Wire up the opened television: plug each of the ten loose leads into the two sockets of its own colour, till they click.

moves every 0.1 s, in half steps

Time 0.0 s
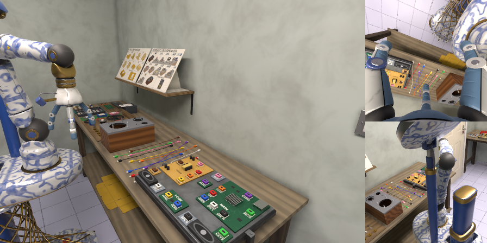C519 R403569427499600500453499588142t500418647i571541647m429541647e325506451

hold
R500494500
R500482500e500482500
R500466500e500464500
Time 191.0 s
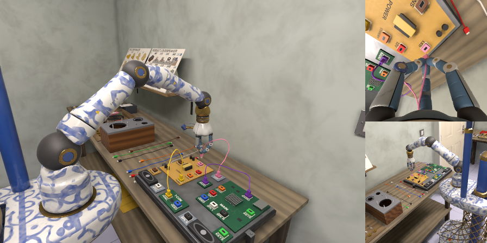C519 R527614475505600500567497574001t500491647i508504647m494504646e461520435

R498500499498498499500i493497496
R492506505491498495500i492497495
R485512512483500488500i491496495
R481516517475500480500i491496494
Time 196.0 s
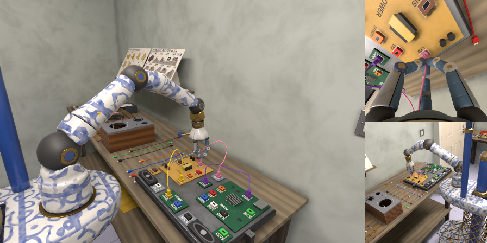C519 R526622477509599493559501581001t500491647i508505647m494504646e459525440

R511502487520502520500i498498499
R508502490514502514500i497498498m502498499
Ri496497498
R500504500i495497497m501499499
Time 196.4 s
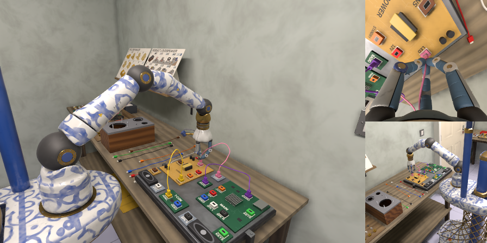C519 R527622475501600501560499580001t500491647i508504647m494504646e465524435

Ri495496497
Ri494496497
hold
R500504500498494499500i493495496
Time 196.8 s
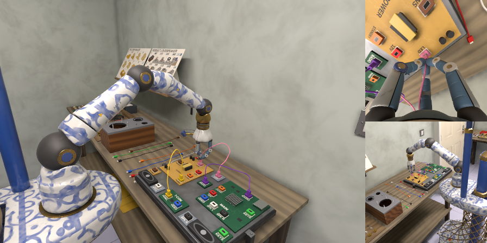C519 R527622475501600501560499580001t500491647i508504647m494504646e465524435

R500504500498490499500i492495496
Ri491495495
R500506500500498500500
hold
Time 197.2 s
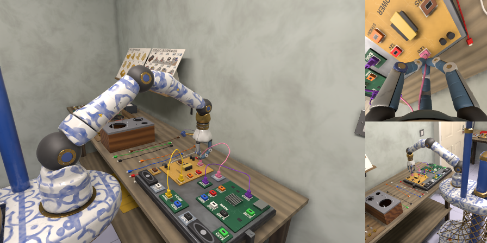C519 R527622476501600501556499583001t500491647i507504647m494504646e465524435

Ri490494494
hold
hold
R499506497i489494493
R498510499
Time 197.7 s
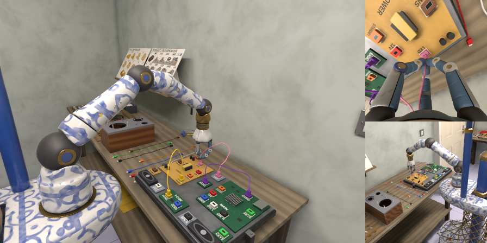C519 R526622476501600501556499583001t500491647i507504647m494504646e465524435

Ri488494493
R501510498
Rt500502500m502499500
Rt500503499i487493492m503498499
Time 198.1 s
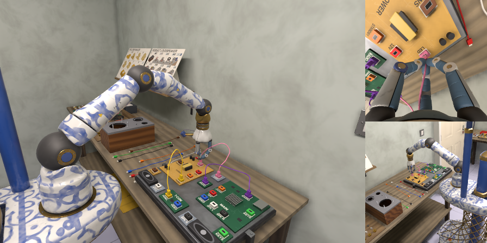C519 R527623476501600501556498583000t500491647i507505647m494504646e465524435

Rt500504499m504498499
Ri487492491m505497498
Rt500505499m506497498
R499508497
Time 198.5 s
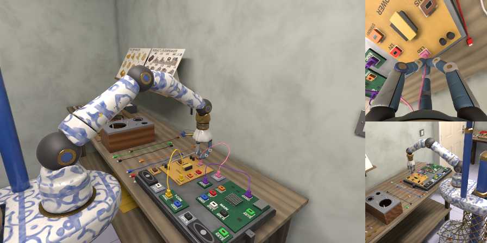C519 R527623476501600501556498583000t500492647i507505647m494504646e465524435

R499506496
R499504496
R499504497t500500498i499499499m501499498
hold
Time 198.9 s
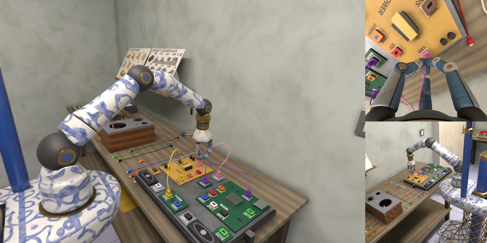C519 R527622475501600501556499583000t500492647i507504647m494503646e465524434

Ri498499500
Rt500501499i497499500m501500500
Rt500501500i497500501
Rt500502500i496500501
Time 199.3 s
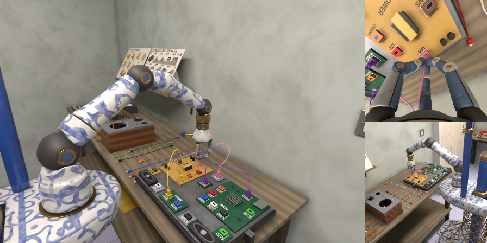C519 R526622475501600501556499583001t500490647i507504647m493504646e465524435

Ri496500500
hold
Ri496501498
R499498497495502496500i496501496
R498488499490504492500i497502497
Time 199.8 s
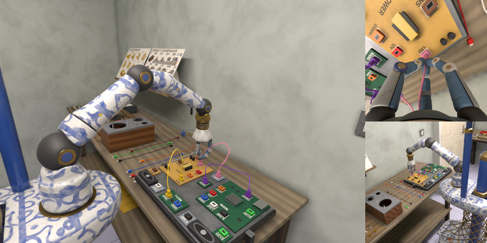C519 R526622475501600501556499583001t500490647i507504647m494504646e464524435

R494486506482508485500i497500496m501499499
R486490514473512475500i498499498
R482496519472514473500i500498500e437520562
R484500520475512474500i500498501e445526557
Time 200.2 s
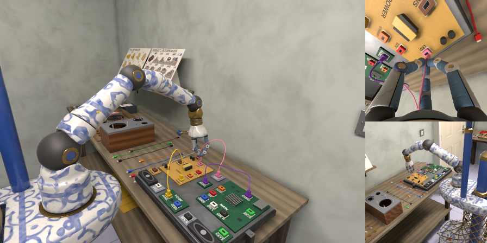C519 R525620477517597483563503578001t500491647i507506646m493504646e454525444

R489500513483508481500
hold
hold
hold
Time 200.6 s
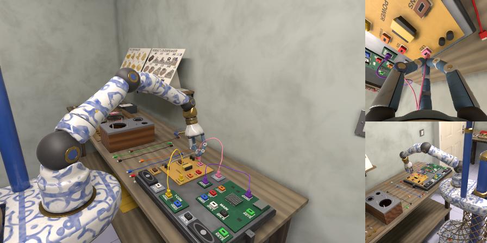C519 R523620478524594475566503575001t500490647i507505646m493504646e450528449

R499502502498500499500
R500504500491500495500
R498506499484502490500
R498506499483502489500
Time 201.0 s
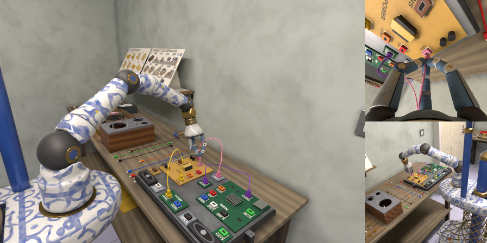C519 R523620478527591469566505575001t500490647i507505646m493504646e448531451

R498506499484502490500
hold
hold
hold
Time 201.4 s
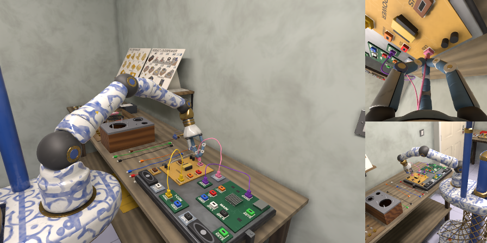C519 R523621478531588463567508574001t500490647i507505646m493504646e446534454

R502500501
R504500499
R505502498
R503502497
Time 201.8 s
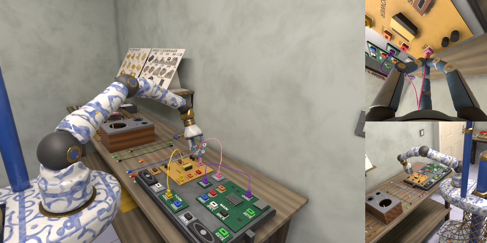C519 R524621478531588463567508574001t500490647i507505646m493504646e447534454

R503502499
R503502499
R503504499
R501504498
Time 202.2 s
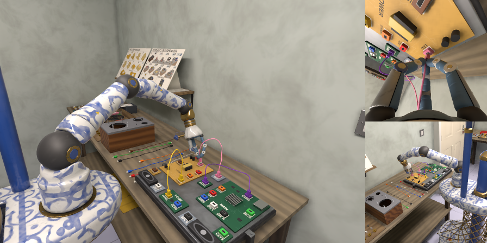C519 R525622478531588463567508574001t500490647i507505646m493504646e447535454

hold
R500500500500502500500
R499500504500514500500
R498502506500524500500
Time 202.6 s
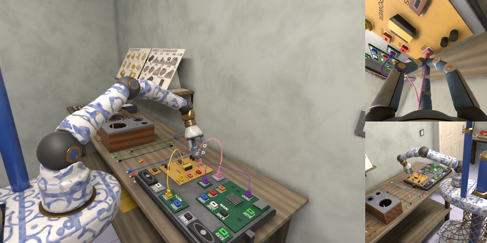C519 R524622478528587461572507569001t500490647i507505646m493504646e448536454

R501502504500530500500
R503500503500530500500
R502500501500524500500
R503500499502518501500
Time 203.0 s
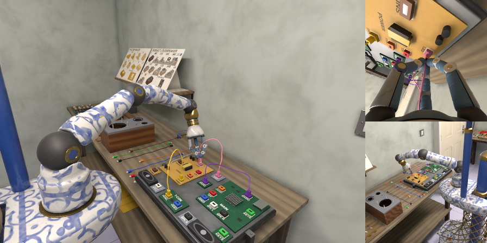C519 R524622478520587456584507553001t500490647i507505647m493504646e453543455

R504500495511508506500
R505500491521500512500
R507498488527496514500
R507500488528494512500i500498500
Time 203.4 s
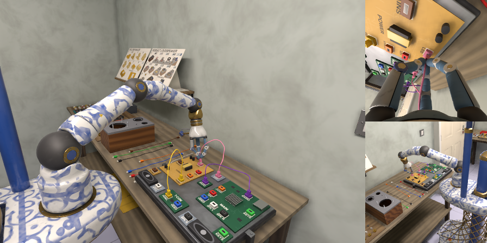C519 R525622477512595470584506554001t500490647i507505646m493504646e456538450

R506500489528494512500
R507502488527496514500i500497500
R509502486527496514500
R509502488525494513500i500496500
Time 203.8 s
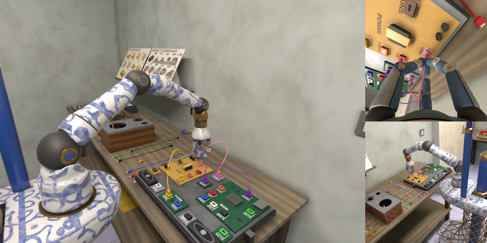C519 R526622475503599490582503558001t500490647i507504646m493503646e461529442

R505502491514496507500i500496501
R501504496i501496501
hold
hold
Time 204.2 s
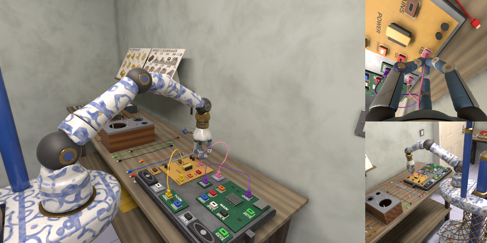C519 R527622475501600494581502559001t500489648i507503647m493503646e463527439

Ri501498500
Ri501499500
Ri502500499
R500506500
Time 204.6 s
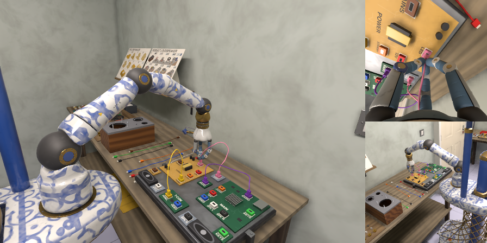C519 R527622475501600494581502559001t500490647i507504646m493503646e463527439

R501506503i502500499
hold
Ri500499501
hold
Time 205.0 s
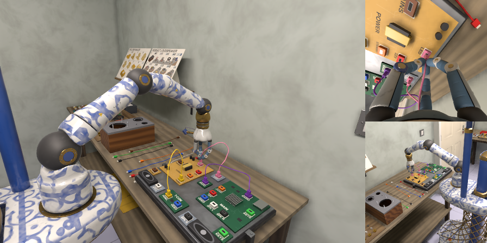C519 R527623475501600494581502559001t500490647i508505645m493503646e463527439

Ri498497502
Ri496496501
R500504500
hold
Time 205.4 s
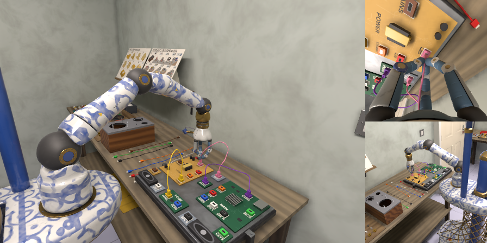C519 R527622476501600494581502559001t500489648i507502647m493503646e463527439

Ri497500500
Ri497502499
Ri498504498
R500510500i499505498
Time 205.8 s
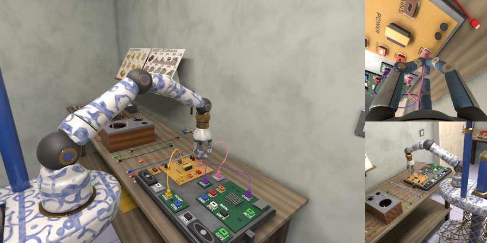C519 R527622476501600494581502559001t500490648i507504647m493503646e463527439

R502510501i500506498
R502510501i499504498
Ri499501500m503499499
Rt500501500i499497502m504498499
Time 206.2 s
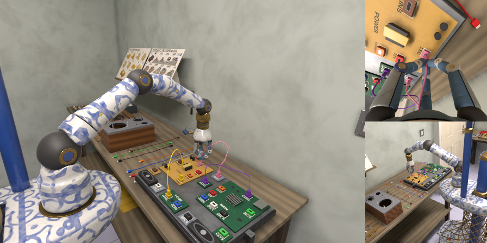C519 R527623476501600494581502559001t500492647i507508645m493504646e463528440

Ri496491500m505496498
Ri496488499m506496497
Rt500503499i496487499m507496496
hold
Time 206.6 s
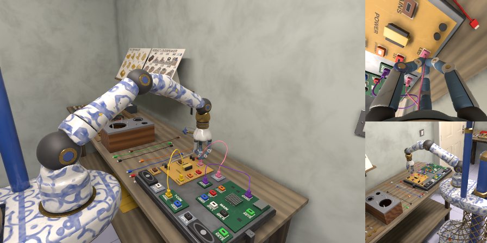C519 R527623476501600495581502559000t500489648i506502647m495502646e463528440

hold
R499510496499498502500t500505497i502504499m500502500
R498510493499496502500t500509495i504508500m500502500
R498510493t500511493i505510500
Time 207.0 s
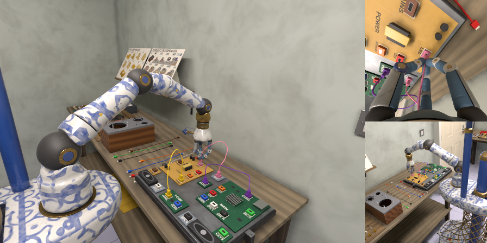C519 R527623475501600495580502560000t500491647i507505646m495504645e463528439

R499510497t500508495i504506500
Rt500502499i502502502
R500510500t500498501i500496502m500497499
Rt500498502i495489500m501497499
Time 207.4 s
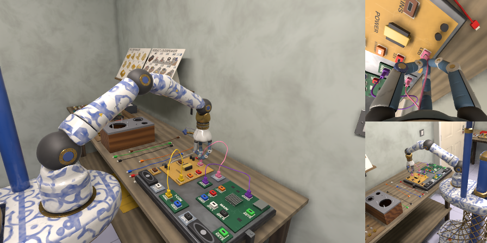C519 R527623476501600495580502560002t500493646i509508646m493505646e463528439

R499508496498500499500i497486499
Ri497486499
Rt500501500i496487498
Ri495488497
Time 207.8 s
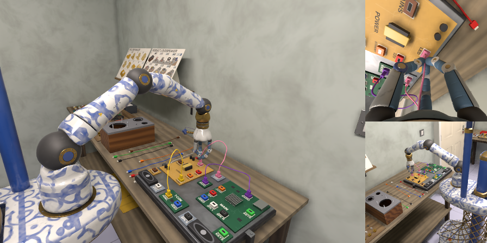C519 R527622476502600495580501560001t500489648i508502648m493503646e463527439

Rt500504498i494490496
R500510494t500504498i494493494
R502508494t500503498i495498495
R502506494i497501497
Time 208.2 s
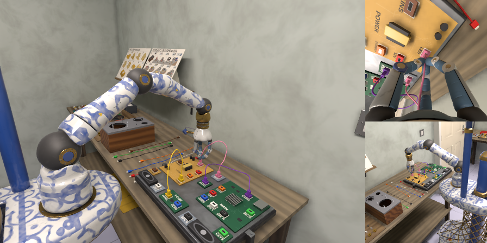C519 R527622476501600495580502560001t500490647i508503647m494503646e463527439

R502504494i497503496
Rt500502500i496503497
Ri494502497
Ri494500499
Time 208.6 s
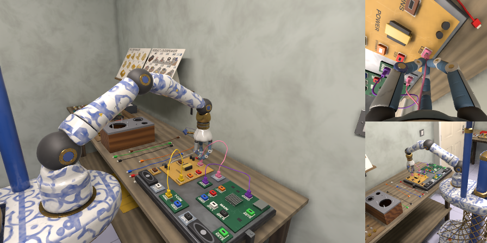C519 R527623475501600495580502560001t500491647i506506645m494503646e463527439

Ri494498500
Ri494494500
Ri495492500
Ri499492501
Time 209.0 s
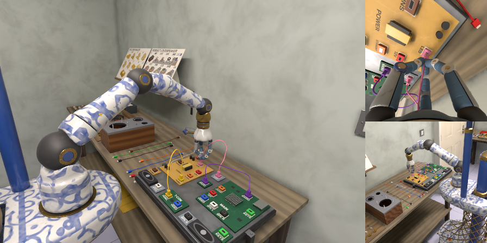C519 R527622475501600495580502560000t500489648i504503646m492503646e463527439

Ri502493501
Ri505495501
Ri508498500
Ri511501500
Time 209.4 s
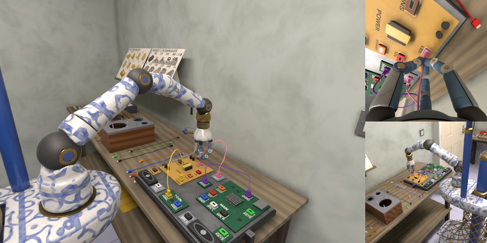C519 R527622475501600495580502560001t500488649i505502646m492503647e463527439

R500502500
R500496500i511503500
R500492500i507503501
Ri501504502
